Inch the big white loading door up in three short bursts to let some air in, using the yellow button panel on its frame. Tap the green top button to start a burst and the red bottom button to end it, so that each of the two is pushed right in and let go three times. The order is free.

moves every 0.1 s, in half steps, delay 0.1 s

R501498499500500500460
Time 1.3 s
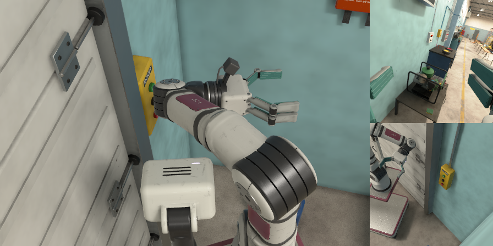C553 R543693415599508510511478403120e524654341

R499500504500496503460
R492504514500490506460
R483510523497482509460e511500500
R478516532496476513466e518500498
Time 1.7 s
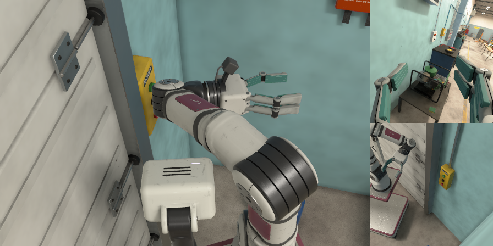C553 R542694417599510514515479404082e524654341

R474520539495472517500e518500493
R474520541496470518500e515502487
R471522542498468520500
R471522542498466520500
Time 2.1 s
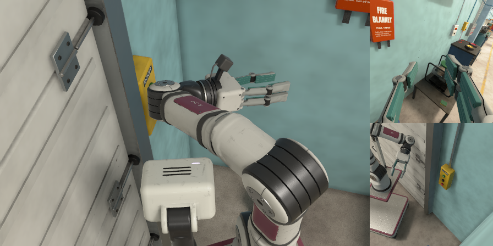C553 R536699426591523535540479411049e528654340

R471522539498466520500
R472522537498466520500
R471522536498466520500
R471522533498466520500
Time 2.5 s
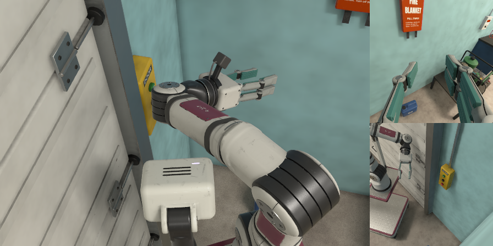C553 R529704436575536556564485424049e531655335

R471524533499466518500
R472522532499466518500
R472522532498466520500
R472522529499466521500
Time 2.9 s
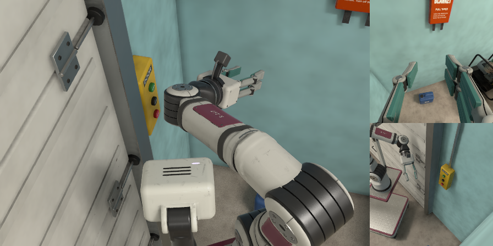C553 R523709442556544570580493440049e535657331

R472522526500468520500
R474522525500468520500
R474522525500466520500
R474522525500466520500
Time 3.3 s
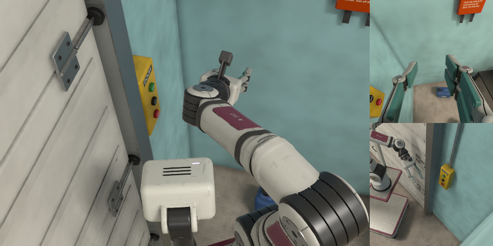C553 R515715450527551582593507465049e540658328

R474522522500466517500
R475522520500466517500
R473520519500466520500
R475520517500466520500
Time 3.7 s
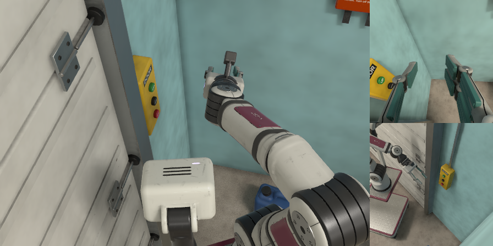C553 R509720455498552585597520490049e544659328

R475522517502466518500
R475524515502466518500
R475522512500466517500
R475520512502466518500
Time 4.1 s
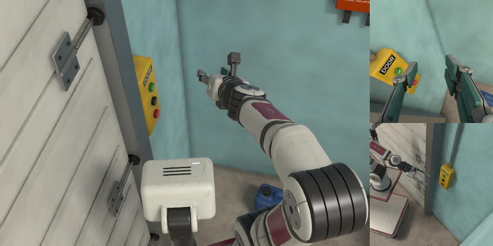C553 R504724458473550582594531512049e541657332

R475520512502466518500
R478520509502466518500
R476520508503466517500
R475518506503466517500
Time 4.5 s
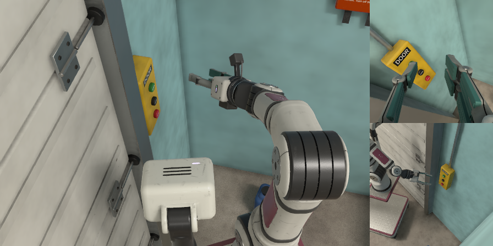C553 R498730461443542571581544539049e537653345

R476518505502466516500
R476520505502464516500
R476520502503464517500
R476518502503464517500
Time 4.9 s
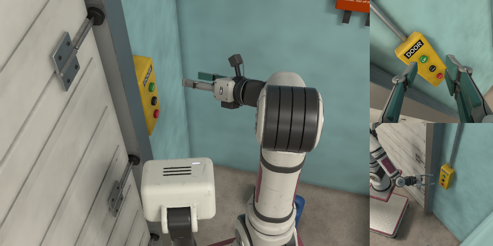C553 R493734463425535556566550556049e532652366

R477516500502468516500
R482514499502472513500
R486510497502476510500
R491508497502482507500
